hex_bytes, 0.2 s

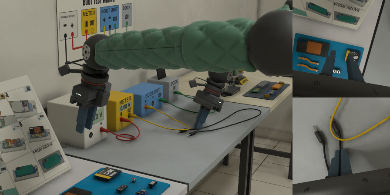R 193 573 1666, -37 91 -20, -49 0 87, 1. L -158 420 1208, -22 97 12, 49 0 87, 26. Base. Camera 1349, 0 27 96, 100 -1 0

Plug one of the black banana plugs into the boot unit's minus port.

7E37FF7E1800800800FEF800800800800800800C3A800800800
